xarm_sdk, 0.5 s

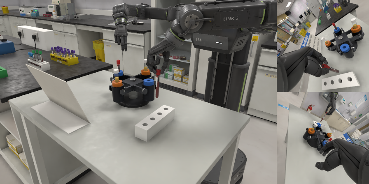R 433 -300 992, 0 0 -100, 62 78 1, 28, tips 13 19 105, 20 60 106, 5 59 106, -8 34 55, -18 32 50. L 585 91 1002, 0 -1 -100, -50 87 0, 10, tips 13 -25 105, 21 -47 105, 5 -49 105, -8 -34 51, -18 -34 46. Base. Camera 1102 586 1241, -59 -69 -41, -75 66 -1
right.set_servo_cartesian([433.1, -299.9, 992.1, 179.7, 0.0, 141.5])
right.set_gripper_position(294)
right.move_thumb(12.7, 19.0, 104.8)
right.move_index(20.1, 59.7, 105.9)
right.move_middle(5.3, 59.2, 105.6)
right.move_ring(-8.5, 33.8, 55.1)
right.move_little(-17.7, 32.3, 49.6)
left.set_servo_cartesian([584.9, 91.0, 1001.7, -179.8, -0.2, -150.1])
left.set_gripper_position(102)
left.move_thumb(12.5, -25.5, 105.1)
left.move_index(20.5, -46.9, 105.4)
left.move_middle(5.2, -48.6, 105.2)
left.move_ring(-8.2, -34.2, 51.3)
left.move_little(-18.1, -33.9, 46.4)
base.move(0.0, 0.0, 0.0)

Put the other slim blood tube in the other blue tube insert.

right.set_servo_cartesian([433.1, -300.7, 991.9, 179.6, 0.0, 141.5])
right.set_gripper_position(297)
right.move_thumb(12.9, 18.5, 104.8)
right.move_index(20.1, 60.3, 105.9)
right.move_middle(5.2, 59.3, 105.5)
right.move_ring(-8.6, 33.6, 54.5)
right.move_little(-17.8, 32.5, 49.1)
left.set_servo_cartesian([532.5, -11.1, 1043.4, -179.9, -0.2, -150.1])
left.set_gripper_position(0)
left.move_thumb(12.6, -30.7, 104.0)
left.move_index(19.5, -44.4, 104.6)
left.move_middle(5.1, -46.0, 104.1)
left.move_ring(-8.3, -33.9, 51.8)
left.move_little(-17.8, -33.4, 46.9)
base.move(0.0, -0.1, 0.0)
